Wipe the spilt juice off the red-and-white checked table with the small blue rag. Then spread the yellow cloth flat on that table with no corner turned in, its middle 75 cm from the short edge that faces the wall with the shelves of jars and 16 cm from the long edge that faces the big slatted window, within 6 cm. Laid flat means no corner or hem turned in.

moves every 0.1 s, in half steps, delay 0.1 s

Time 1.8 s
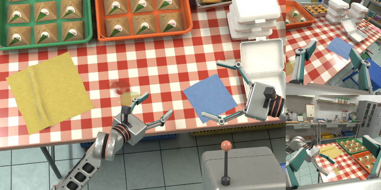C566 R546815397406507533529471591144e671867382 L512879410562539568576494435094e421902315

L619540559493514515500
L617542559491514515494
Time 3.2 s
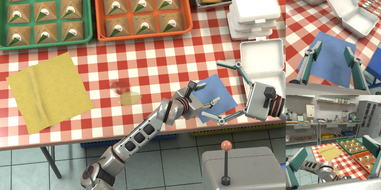C566 R546815397406507533529471591144e671867382 L560912435563558552564500423064e459905350

L500502500
hold
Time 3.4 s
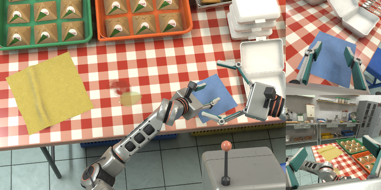C566 R546815397406507532529471591144e671867382 L560912435563558552564500423064e459905350

L500510502
L500524502
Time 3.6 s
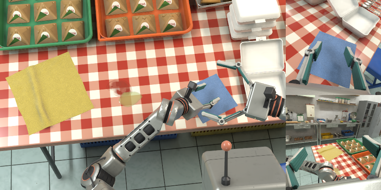C566 R546815397406507532529471591144e671867382 L560912435563558552564500423064e459905350

L502538504
L502546504
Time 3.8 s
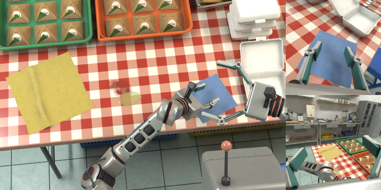C566 R546815397406507532529471591144e671867382 L560914436562558552564500423064e459906349

L502544502
L500540500
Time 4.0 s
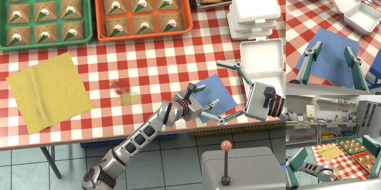C566 R546815397406507532529471591144e671867382 L560918436563558552564500423064e460907348

L500528500
hold
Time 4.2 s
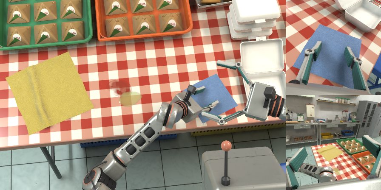C566 R546815397406507532529471591144e671867382 L560922436563558552564500423064e460909347

hold
hold
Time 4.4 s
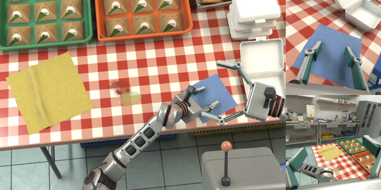C566 R546815396406507532529471591144e671867382 L560922436563557553564500423064e460909346

L500508500500500500490
L502508502500500500490
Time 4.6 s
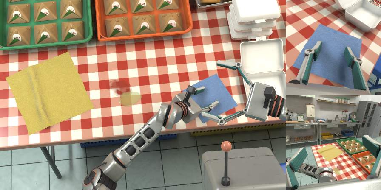C566 R546815397406507532529471591144e671867382 L560922436563557553564500423064e460909346

L502508502500500502490
L504508504498500502490
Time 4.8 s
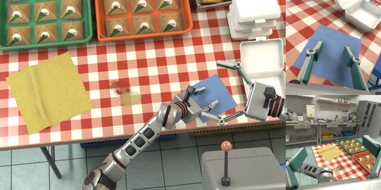C566 R546815397406507532529471591144e671867382 L560922436564556553564500423054e461910346

L504508504498500502490
L504508504498500502490
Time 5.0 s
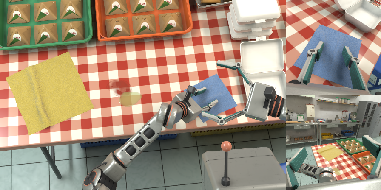C566 R546815397406507532529471591144e671867382 L560922437563557552564500423047e461909346

L504508504500500502490
L504510504500500502490
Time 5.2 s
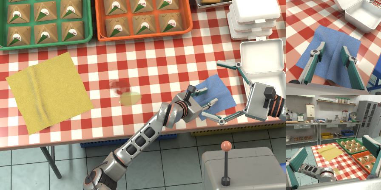C566 R546815397406507532529471591144e671867382 L561921437563557552564500423041e461909346

L506510505500500502490
L506512505498498502490
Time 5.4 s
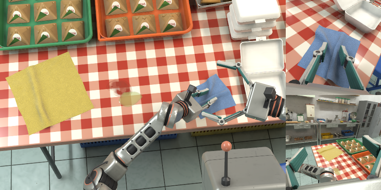C566 R546815396406507532529471591144e671867382 L561922437564557553564500423031e461909347

L504512504498498502490
L504512504498498502490
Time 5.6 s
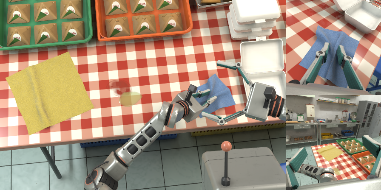C566 R546815396406507532529471591144e671867382 L562922437563557553564500423021e462909347

L502510504498500502491
L500508504498500502493
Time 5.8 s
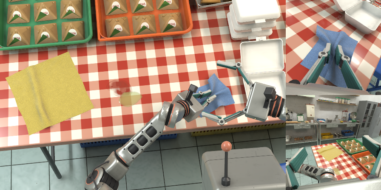C566 R546815396406507532529471591144e671867382 L562922438563557553564500423008e463909347

L486494499
L468480495498500502495
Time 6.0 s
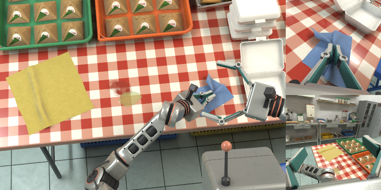C566 R546815397406507532529471591144e671867382 L562922438563557552564500423006e463909347

L445466491500498502500
L429456490500498502500
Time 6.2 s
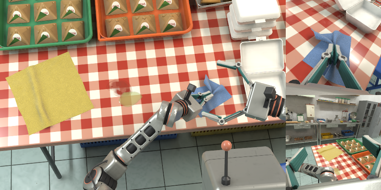C566 R546815397406507532529471591144e671867382 L559920437563558552564500423002e461909347

L413468486498496502500
L401482489498494502500e433492468
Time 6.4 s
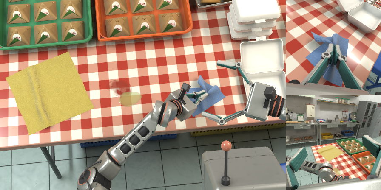C566 R546815396406507532529471591144e671867382 L553916436562558553565500424002e456907347

L390498490498492502500
L386504490498490502500
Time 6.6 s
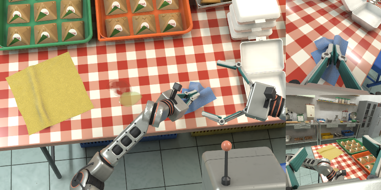C566 R546815397406507532529471591144e671867382 L544915435561559554566500425002e450906345

L384504492498490502500
L386504490498490502500
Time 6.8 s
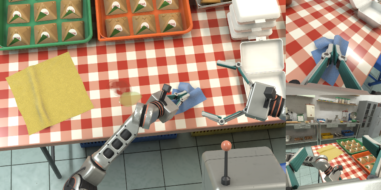C566 R546815397406507532529471591144e671867382 L532915434558559556569500428002e441905338

L400504493498490502500
L420504493
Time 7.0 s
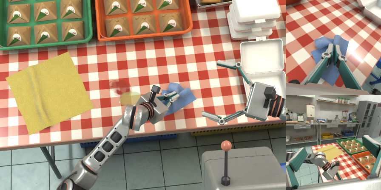C566 R546815397406507532529471591144e671867382 L525916434557560557571500429002e438905336

L450502498
L476502498500498500500
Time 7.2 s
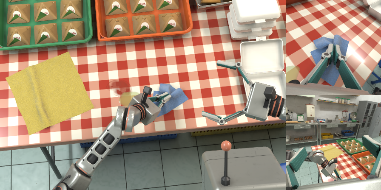C566 R546815397406507532529471591144e671867382 L518916433555560558572500431002e434903333

hold
hold
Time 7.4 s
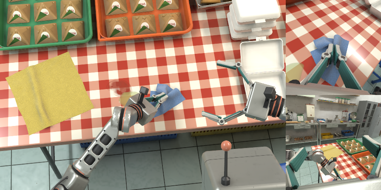C566 R546815397406507532529471591144e671867382 L516916433555560558572500431002e432903331

hold
L484514499500498500500
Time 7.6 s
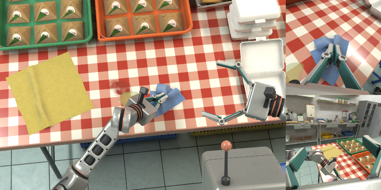C566 R546815397406507532529471591144e671867382 L516916433555560558572500431002e432903331

L466526497
L446534495498496500500
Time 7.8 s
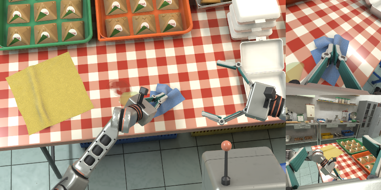C566 R546815397406507532529471591144e671867382 L515917433555560558573500431002e432903331

L436532494498494500500
L430522494498492500500
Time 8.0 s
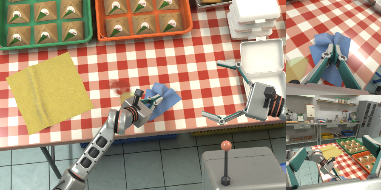C566 R546815397406507532529471591144e671867382 L510920432554560559573500432002e430903328

L426512491500492502500
L424504491500494502500
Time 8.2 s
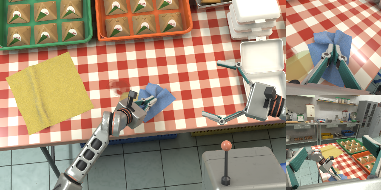C566 R546815397406507532529471591144e671867382 L504922432553560560575499434002e427903324

L424502491500494502500
L424502491500494500500
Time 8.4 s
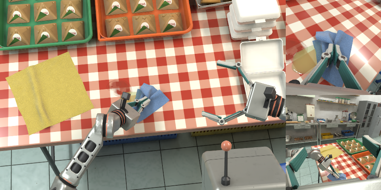C566 R546815397406507532529471591144e671867382 L498922431551560561576500435002e424902321

L424502491498492500500
L424500491498492500500
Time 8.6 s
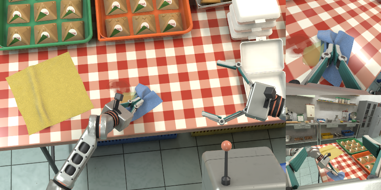C566 R546815397406507532529471591144e671867382 L492922430551560562577500437002e421900318

L424502493
L424502497500494500500e477486468
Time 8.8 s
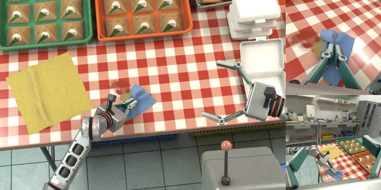C566 R546815397406507532529471591144e671867382 L485922429549561562579500438002e418899315

L427502506500494500500e484488474
L442502525502494500500e496496498
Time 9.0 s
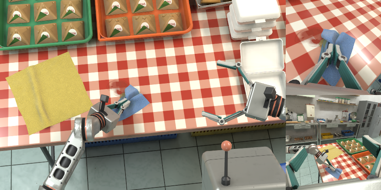C566 R546815397406507532529471591144e671867382 L479922429548561563580500439002e416897312

L462500545
L495502556502498500500
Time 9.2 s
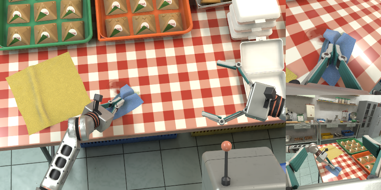C566 R546815396406507532529471591144e671867382 L474922431547560564581500441002e415896310

L525500554502502500500
L551500539
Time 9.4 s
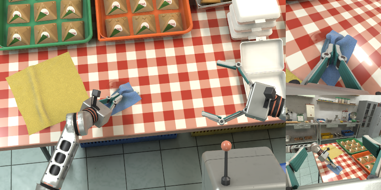C566 R546815397406507533529471591144e671867382 L473922436547560564581500441002e416896314

L566500524502504500500
L573502515500504498500
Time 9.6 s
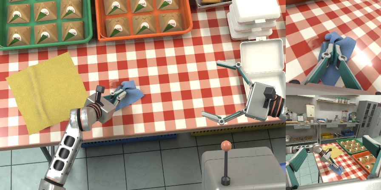C566 R546815397406507533529471591144e671867382 L477922439548560564580500440002e419897318

L577502511500506498500
L578502509500506498500
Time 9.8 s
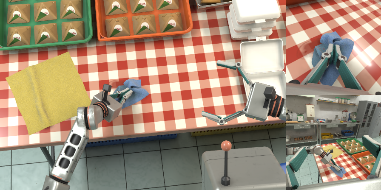C566 R546815397406507533529471591144e671867382 L484922441549559564579500439002e421899321

L578500507500508500500
L576502503
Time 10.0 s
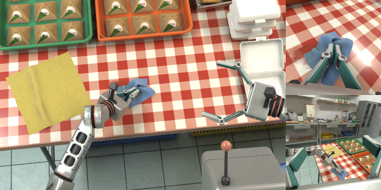C566 R546815397406507533529471591144e671867382 L490922441551559563578500437002e424900324

L571500496500506500500
L554500475500504500500
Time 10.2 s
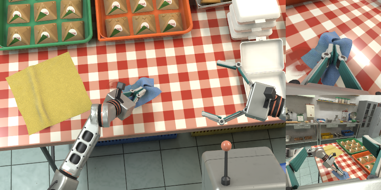C566 R546815397406507533529471591144e671867382 L497922442552559562577500436002e426901327

L530500454498504502500
L490502451498500502500
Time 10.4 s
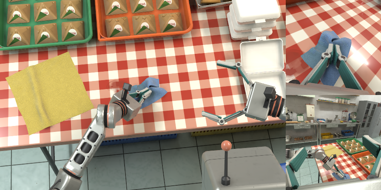C566 R546815397406507532529471591144e671867382 L501922440552559561576500435002e428902328

L459502460498498500500
L436502476498496500500
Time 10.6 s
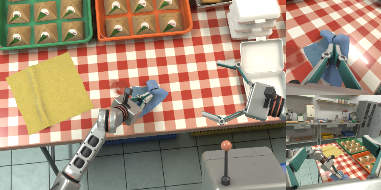C566 R546815397406507532529471591144e671867382 L501922435552560561576500435002e426902325

L427502485498494500500e470488459
L425500489498494502500
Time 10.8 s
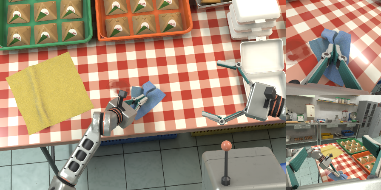C566 R546815397406507532529471591144e671867382 L495922433551560561577500436002e423901321

L422502491500492502500
L422502493500492502500
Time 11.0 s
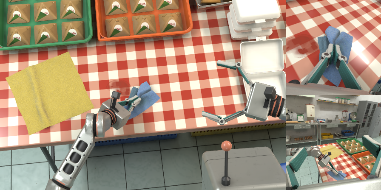C566 R546815397406507532529471591144e671867382 L489922432550560562578500437002e421900318

L422502495500492500500
L425502503
